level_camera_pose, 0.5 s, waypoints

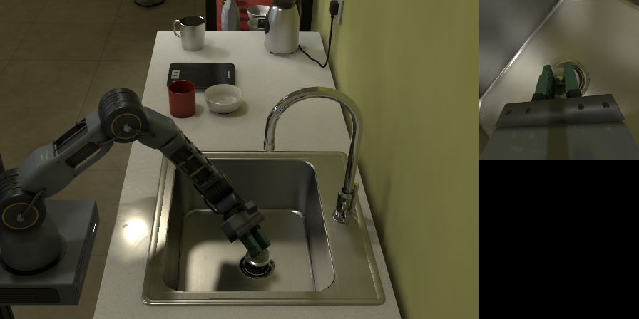R 68 1087 1072, 59 58 -56, -69 0 -73, 19. Camera 1884, 1 60 80, 100 -1 0
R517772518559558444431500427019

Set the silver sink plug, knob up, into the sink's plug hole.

R516777515559558444431500428000
